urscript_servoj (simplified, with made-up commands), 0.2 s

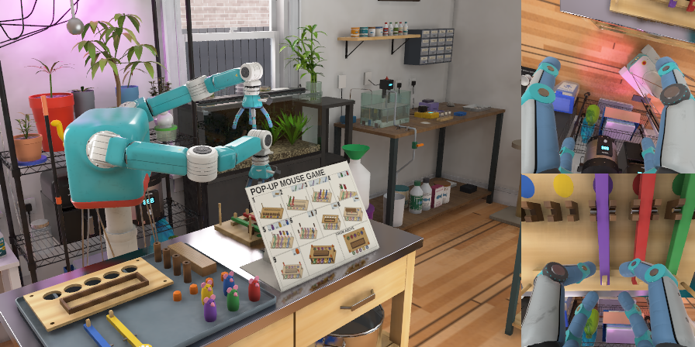R joints 76 38 -62 76 -99 95 63, 542 -175 1017, 1 -2 -100, -98 20 -2, 41, tips 0 -28 123, 26 0 123, 0 26 123, -26 0 123. L joints 107 29 -71 53 -77 105 -42, 542 95 1226, 0 0 -100, 0 -100 0, 126, tips 0 73 123, 73 0 123, 0 -73 123, -73 0 123. Torso joints 512. Base. Camera 351 -1855 1625, 11 95 -29, 99 -12 -2
right: servoj([1.3297, 0.6652, -1.0856, 1.3331, -1.7310, 1.6561, 1.0948])
right: rq_move(173)
right: set_thumb([0.000, -0.028, 0.123])
right: set_index([0.026, 0.000, 0.123])
right: set_middle([0.000, 0.026, 0.123])
right: set_ring([-0.026, 0.000, 0.123])
left: servoj([1.8651, 0.5133, -1.2322, 0.9301, -1.3521, 1.8382, -0.7247])
left: rq_move(0)
left: set_thumb([0.000, 0.073, 0.123])
left: set_index([0.073, 0.000, 0.123])
left: set_middle([0.000, -0.073, 0.123])
left: set_ring([-0.073, 0.000, 0.123])
set_torso([0.512])
set_base([0.000, 0.000, 0.0000])

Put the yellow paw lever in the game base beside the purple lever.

right: servoj([1.3207, 0.7878, -1.0454, 1.4955, -1.6780, 1.7081, 1.1407])
right: rq_move(136)
right: set_thumb([0.000, -0.036, 0.123])
right: set_index([0.036, 0.000, 0.123])
right: set_middle([0.000, 0.036, 0.123])
right: set_ring([-0.036, 0.000, 0.122])
left: servoj([1.8659, 0.5117, -1.2324, 0.9292, -1.3522, 1.8384, -0.7240])
set_base([0.000, 0.000, -0.0002])
